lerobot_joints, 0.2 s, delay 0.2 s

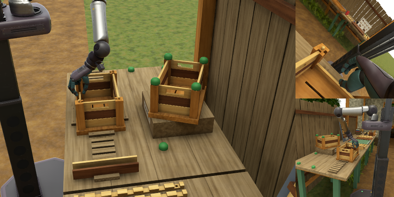R joints -8 93 -45 104 59 56 110, 221 -196 154, -3 7 -100, -100 9 3, 21, tips 15 29 124, 24 65 125, 7 65 125, -10 41 66, -22 40 59. Torso joints 996. Base. Camera -93 -1647 977, 36 78 -51, 91 -42 1
{"j1.pos": -7.8, "j2.pos": 93.3, "j3.pos": -45.5, "j4.pos": 104.5, "j5.pos": 59.1, "j6.pos": 56.2, "j7.pos": 110.0, "grip.pos": 22, "thumb_x.pos": 15.1, "thumb_y.pos": 28.9, "thumb_z.pos": 124.4, "index_x.pos": 24.1, "index_y.pos": 64.7, "index_z.pos": 125.4, "middle_x.pos": 6.7, "middle_y.pos": 64.9, "middle_z.pos": 125.0, "ring_x.pos": -10.3, "ring_y.pos": 40.6, "ring_z.pos": 66.3, "little_x.pos": -21.8, "little_y.pos": 39.6, "little_z.pos": 59.2, "t1.pos": 995.8, "forward.pos": 0.0, "left.pos": 0.0, "turn_left.pos": 0.0}

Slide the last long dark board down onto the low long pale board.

{"j1.pos": -6.7, "j2.pos": 86.8, "j3.pos": -54.3, "j4.pos": 109.9, "j5.pos": 51.6, "j6.pos": 49.6, "j7.pos": 92.2, "grip.pos": 22, "thumb_x.pos": 15.3, "thumb_y.pos": 28.8, "thumb_z.pos": 124.3, "index_x.pos": 24.0, "index_y.pos": 64.8, "index_z.pos": 125.4, "middle_x.pos": 6.7, "middle_y.pos": 64.9, "middle_z.pos": 125.0, "ring_x.pos": -10.3, "ring_y.pos": 40.7, "ring_z.pos": 66.5, "little_x.pos": -21.6, "little_y.pos": 39.6, "little_z.pos": 59.2, "t1.pos": 996.9, "forward.pos": -0.1, "left.pos": -0.1, "turn_left.pos": 0.0}
